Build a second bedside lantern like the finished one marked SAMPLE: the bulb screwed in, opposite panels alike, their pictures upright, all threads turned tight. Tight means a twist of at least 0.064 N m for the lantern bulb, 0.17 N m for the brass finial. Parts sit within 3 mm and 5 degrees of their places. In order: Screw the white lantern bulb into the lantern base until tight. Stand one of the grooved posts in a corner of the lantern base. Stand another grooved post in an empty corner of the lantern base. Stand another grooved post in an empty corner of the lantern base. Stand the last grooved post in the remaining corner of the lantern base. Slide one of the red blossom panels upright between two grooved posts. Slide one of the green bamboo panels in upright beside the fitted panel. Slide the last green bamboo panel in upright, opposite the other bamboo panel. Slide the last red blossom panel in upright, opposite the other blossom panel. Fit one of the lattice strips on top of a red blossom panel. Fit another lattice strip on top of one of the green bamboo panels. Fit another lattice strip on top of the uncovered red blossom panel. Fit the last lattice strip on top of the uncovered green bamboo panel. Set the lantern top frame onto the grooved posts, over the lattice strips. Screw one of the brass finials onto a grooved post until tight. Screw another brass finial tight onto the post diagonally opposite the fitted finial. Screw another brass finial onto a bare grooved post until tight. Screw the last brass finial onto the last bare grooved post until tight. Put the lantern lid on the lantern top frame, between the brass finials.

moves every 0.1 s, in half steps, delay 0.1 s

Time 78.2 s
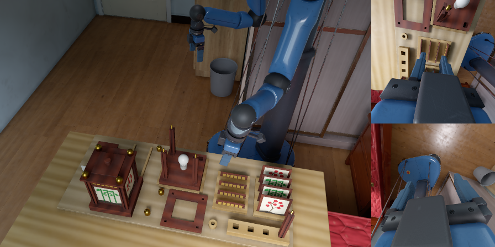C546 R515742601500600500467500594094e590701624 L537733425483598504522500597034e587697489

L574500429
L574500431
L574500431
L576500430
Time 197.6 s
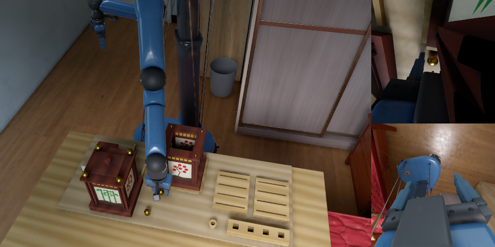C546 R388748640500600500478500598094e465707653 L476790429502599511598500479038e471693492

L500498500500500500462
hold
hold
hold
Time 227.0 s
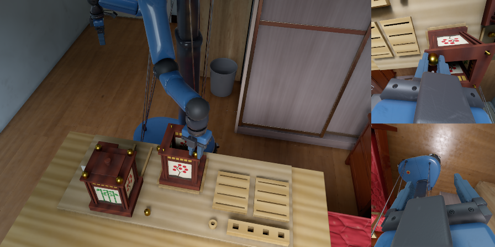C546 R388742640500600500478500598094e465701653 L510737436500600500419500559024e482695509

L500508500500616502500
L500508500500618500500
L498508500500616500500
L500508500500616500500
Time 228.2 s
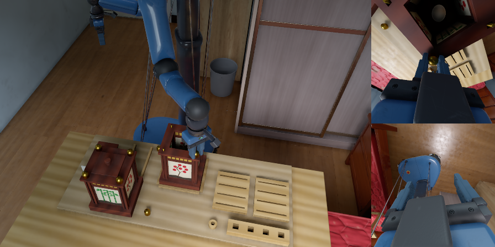C546 R388742640500600500478500598094e465701653 L510737436500600500585500553024e482695509

L500506500500500500510
L500506500500500500507
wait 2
L500504500
hold
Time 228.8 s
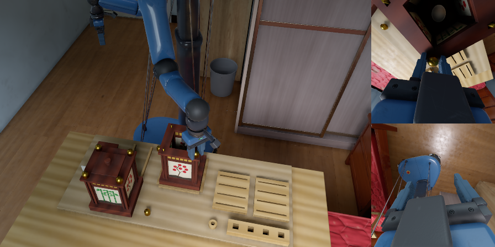C546 R388742640500600500478500598094e465701653 L510738436500600500585500553031e482695509

L500498500500486500500
L500498500500462500500
L500498500500434500500
L500498500500408500500
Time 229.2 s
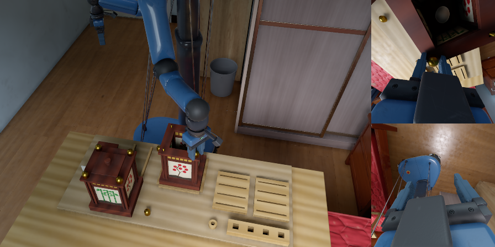C546 R388742640500600500478500598094e465701653 L510738436500600500572500570031e482695509

L500498500500394500500
L500498500500390500500
L500498500500390500500
L500498500502390500500
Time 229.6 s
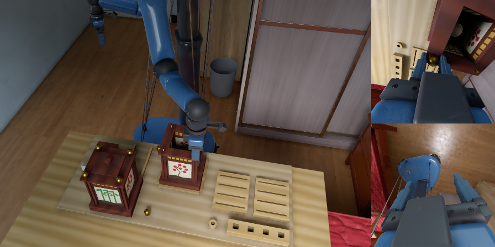C546 R388742640500600500478500598094e465701653 L510738436500600500499500600031e482695509

L500498500502390500500
L500498500500390500500
L500498500500390500500
L500498500502390500500
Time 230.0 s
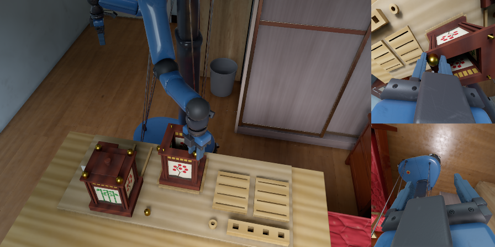C546 R388742640500600500478500598094e465701653 L510737436499600500424500565031e482695509

L500500500502390500500
L500500502500390498500
L500500502500390498500
L500500500500390500500
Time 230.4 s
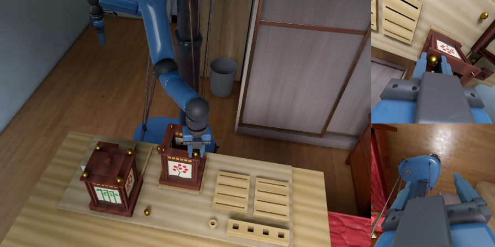C546 R388742640500600500478500598094e465701653 L510737436500600500401500486031e482695509

L500500500500390500500
L502498500500390500500
L500498500500390500500
L500500500500390500500
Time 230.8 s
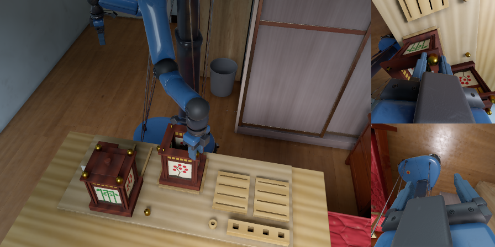C546 R388742640500600500478500598094e465701653 L510737436500600500445500416031e482695509

L500500500500404500500
L500500500500428500500
L500500500500456500469
L500500500500482500500
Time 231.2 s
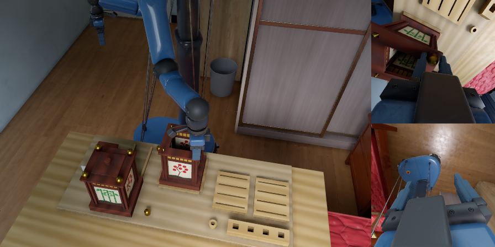C546 R388742640500600500478500598094e465701653 L510737436500600500507500400031e482695509

hold
hold
hold
hold
L500500500500526500500
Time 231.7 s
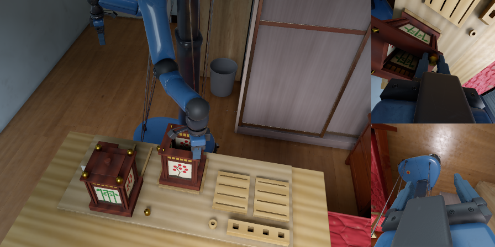C546 R388742640500600500478500598094e465701653 L510737436500600500511500401023e482695509

L500502500500574500500
L500504500500604500500
L500506500500612500500
L500506500500614502500
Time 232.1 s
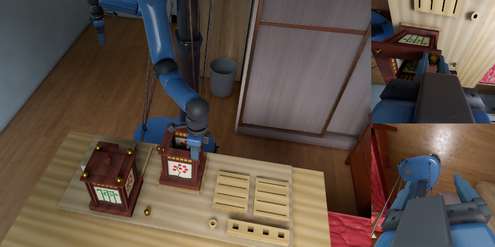C546 R388742640500600500478500598094e465701653 L510737436500600500464500407023e482695509

L500506500500614502500
L500506500500614500500
L500506500500614500500
L500506500500614500500
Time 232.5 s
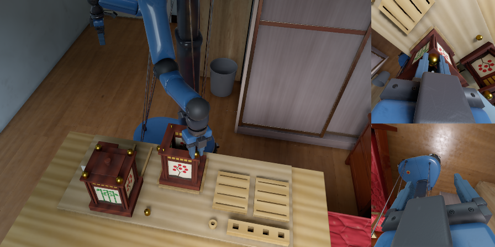C546 R388742640500600500478500598094e465701653 L510737436500600500405500468023e482695509

L500506500500614500500
L500506500500614502500
L500506500500616502500
L500506500500616500500
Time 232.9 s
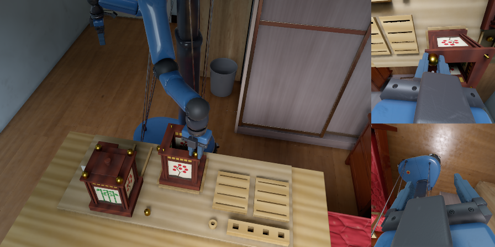C546 R388742640500600500478500598094e465701653 L510737436500600500415500553023e482695509

L500506500500614500500
L500506500500614500500
L500506500500616500500
L500504500500616500500
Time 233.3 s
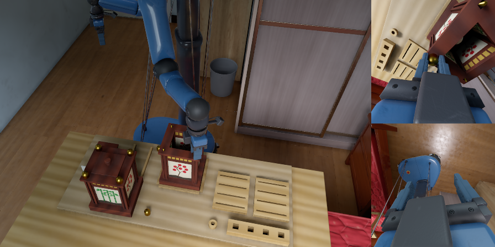C546 R388742640500600500478500598094e465701653 L510738436500600500486500599024e482695509

L500504500500616500500
L500504500500604500500
L498502500500578500500
L500502502500554500500
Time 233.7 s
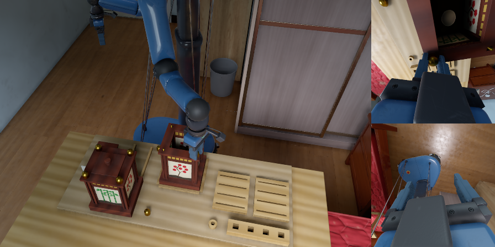C546 R388742640500600500478500598094e465701653 L510738436500600500565500576024e482695509

L500502500500538500500
L500502500500522500500
hold
hold
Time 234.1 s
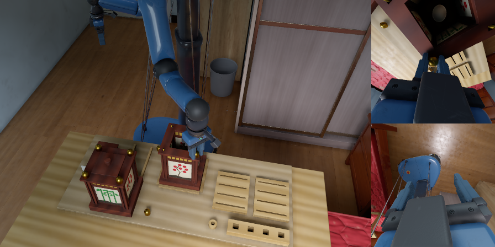C546 R388742640500600500478500598094e465701653 L510738436500600500584500555024e481695509

L500502500500502500511
hold
hold
hold
hold
